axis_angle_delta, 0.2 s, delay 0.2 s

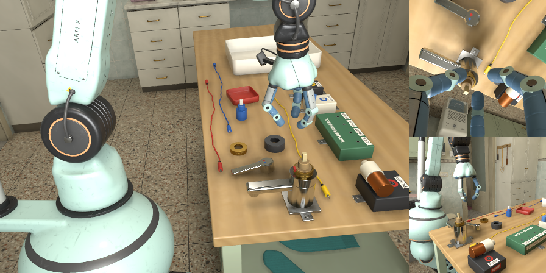R 50 -437 192, 6 -7 -100, 15 -99 8, 32, tips 0 -25 147, 21 12 146, -21 12 147. Base. Camera -596 -329 562, 84 11 -54, 9 -99 -7

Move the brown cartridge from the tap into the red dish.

position: -5.0 -1.9 -2.2; rotation: 0.50 0.30 -0.81 8.4; gripper: 3.5; thumb: 0.0 -0.1 0.0; index: 0.1 0.1 0.0; middle: -0.1 0.1 0.0
base: 0.0 0.0 0.0
